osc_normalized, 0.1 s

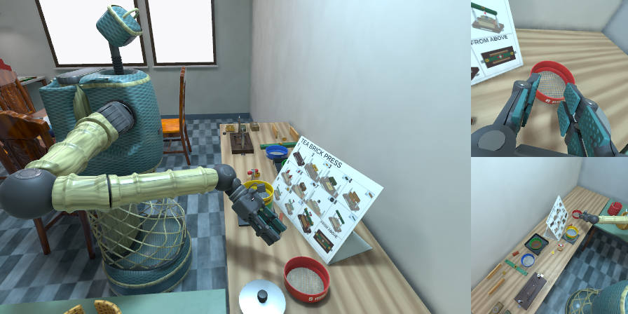R 726 -617 129, 70 -43 -57, -49 -87 5, 38. Camera 633 -1196 689, -4 89 -46, 100 4 -1

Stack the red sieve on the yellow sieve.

[0.036, -0.126, -0.035, 0.023, -0.010, -0.045, 0.32]
